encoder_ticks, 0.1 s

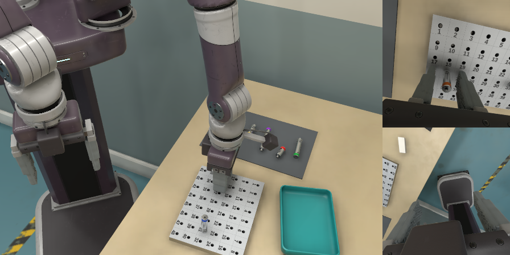R joints -35 25 28 84 0 43 35, 410 54 208, 0 0 -100, 0 -100 0, 94. L joints 27 42 37 88 0 14 -154, 386 359 33, 0 0 -100, 81 -59 0, 38. Torso joints 773. Camera 892 140 722, -69 20 -70, 29 96 -1
1653,2335,2363,3008,2047,2534,2443,94,2361,2524,2463,3049,2050,2205,298,38,773

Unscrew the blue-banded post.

1653,2335,2363,3009,2048,2533,2442,94,2360,2519,2462,3052,2050,2208,300,38,773
